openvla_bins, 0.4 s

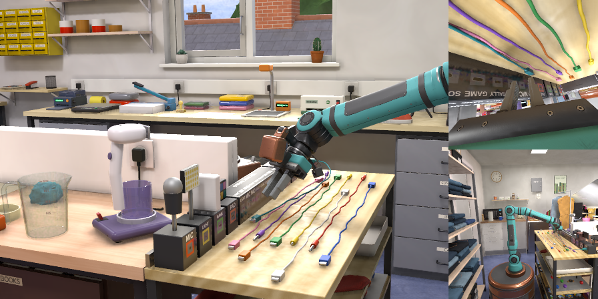R 125 117 1518, -57 78 -24, 54 15 -83, 22. Base. Camera 471, -3 -98 -19

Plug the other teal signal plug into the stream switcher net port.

128 128 128 128 128 129 50 128 128 128
